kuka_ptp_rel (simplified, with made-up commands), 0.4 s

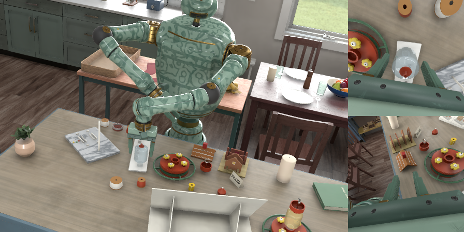R joints 107 19 -124 116 -138 6 41, 366 94 957, -3 81 -58, 100 4 1, 32. L joints 84 5 -79 45 -140 106 28, 615 79 901, 0 1 -100, 38 -93 0, 75. Torso joints 321. Base. Camera 1774 768 1855, -78 -38 -50, -49 87 11

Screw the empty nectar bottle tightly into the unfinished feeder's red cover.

L: PTP_REL {A1 -0.54, A2 -0.11, A3 -0.01, A4 -0.30, A5 -0.01, A6 -0.68, A7 0.17}
